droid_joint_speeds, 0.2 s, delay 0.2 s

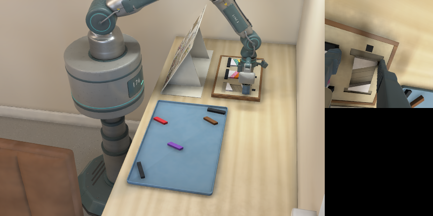R joints -21 61 85 -12 35 -161, 615 193 813, 2 -12 -99, 19 -97 12, 84. Torso joints 263. Base. Camera 959 -1368 1992, -35 70 -63, 91 41 -5

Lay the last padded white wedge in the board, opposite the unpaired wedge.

[0.02, -0.24, 0.11, 0.04, 0.14, 0.02, 0.05, 0.000, 0.000, 0.000, 0.00]
